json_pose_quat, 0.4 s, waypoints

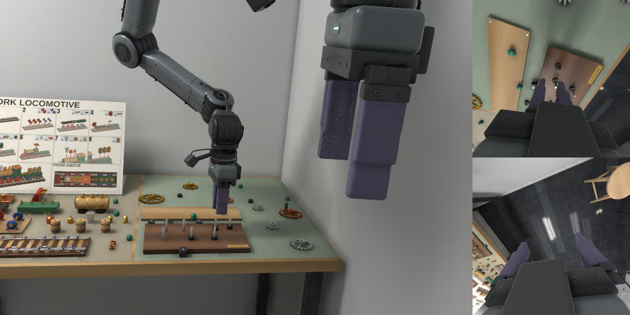R 303 -437 414, 0 0 -100, 0 -100 0, 94. L 203 263 73, 0 0 -100, 27 -96 0, 25. Base. Camera 192 -791 514, 4 96 -28, 100 -2 7
{"right": {"position": [0.303, -0.437, 0.414], "rotation": [0.000, -1.000, 0.000, 0.000], "gripper": 0.094}, "left": {"position": [0.203, 0.263, 0.073], "rotation": [0.000, 0.991, 0.136, 0.000], "gripper": 0.025}, "base": [0.000, 0.000, 0.000]}

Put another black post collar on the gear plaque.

{"left": {"position": [0.269, 0.412, 0.080]}}
